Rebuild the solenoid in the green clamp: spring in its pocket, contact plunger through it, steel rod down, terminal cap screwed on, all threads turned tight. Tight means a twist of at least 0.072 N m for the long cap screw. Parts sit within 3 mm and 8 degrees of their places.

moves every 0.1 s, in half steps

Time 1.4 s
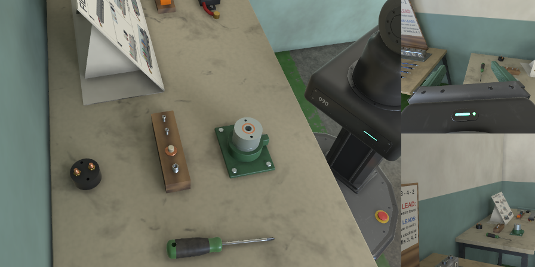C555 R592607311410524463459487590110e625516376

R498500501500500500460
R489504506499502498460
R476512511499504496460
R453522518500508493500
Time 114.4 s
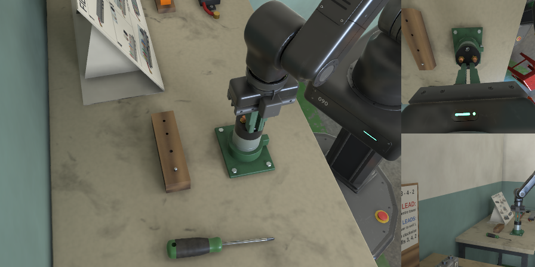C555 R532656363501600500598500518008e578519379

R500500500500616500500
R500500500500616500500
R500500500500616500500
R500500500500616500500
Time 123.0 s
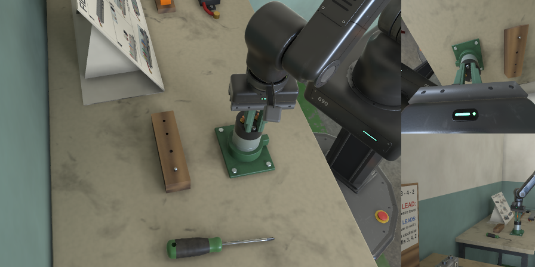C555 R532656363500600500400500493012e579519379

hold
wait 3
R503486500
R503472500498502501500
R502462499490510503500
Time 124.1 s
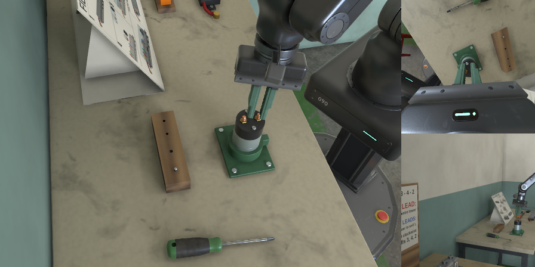C555 R532644362491597479401494513012e592514391

R496458505460534510540
R496458508460534510529
R496460511460534510500
R495460514460532510500
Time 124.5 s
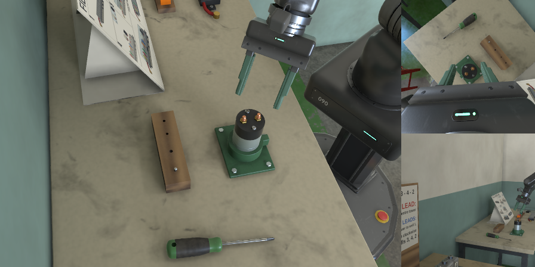C555 R531635364474586455409494540060e603511401

R497464515462530509500
R497470512470526508500
R498478507479518506500
R500490503490508503500
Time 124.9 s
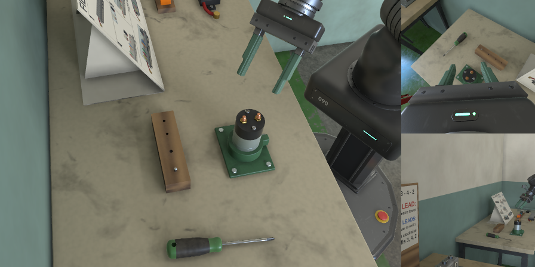C555 R530628367459572443418499558060e611511404

hold
R499500498
hold
hold
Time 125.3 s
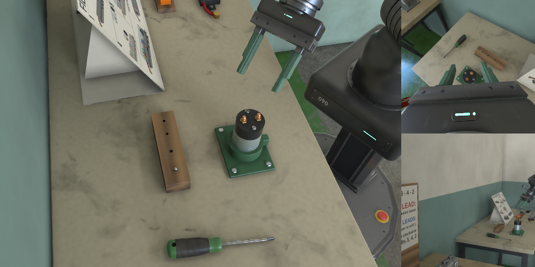C555 R530628367459571443419500558060e611511404

hold
hold
hold
hold
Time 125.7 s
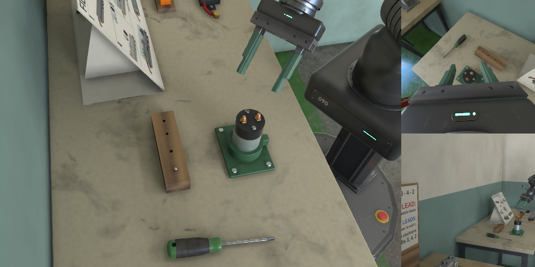C555 R530628367459571443419500558060e611511404

hold
hold
hold
hold
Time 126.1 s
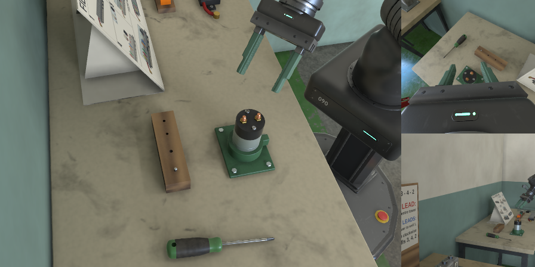C555 R530628367459571443419500558060e611511404

done
